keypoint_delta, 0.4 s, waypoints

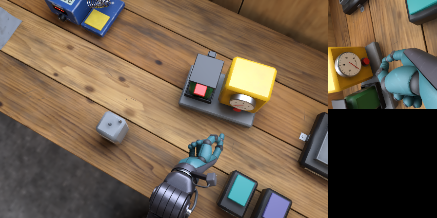R 107 750 173, 12 8 99, 56 82 -14, 0, tips 33 78 95, 29 110 115, 5 29 74, -8 26 69, -19 29 64. Camera 878, -1 96 29, 100 1 0

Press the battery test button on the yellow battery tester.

R533516504512483498508485500t500500500i500501500m500500500r500500500l501500501
